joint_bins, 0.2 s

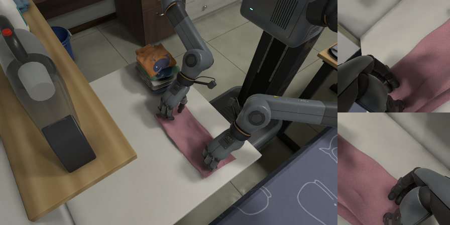R joints 74 40 -94 107 37 -67 98, 557 19 758, -3 1 -100, 100 4 -3, 26, tips 17 26 123, 25 67 124, 6 68 124, -14 68 121. L joints 25 67 -47 118 33 -61 59, 556 238 758, -4 0 -100, -100 3 4, 24, tips 17 -26 124, 25 -66 125, 6 -67 124, -15 -69 121. Torso joints 547. Base. Camera 879 423 1496, -34 -47 -82, -81 58 0

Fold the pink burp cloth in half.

127 127 128 127 127 128 128 72 128 128 128 128 129 128 128 128 128 128 128 128 128 128 128 128 128 128 128 76 128 129 128 128 127 127 128 127 128 128 128 128 128 128 128 128
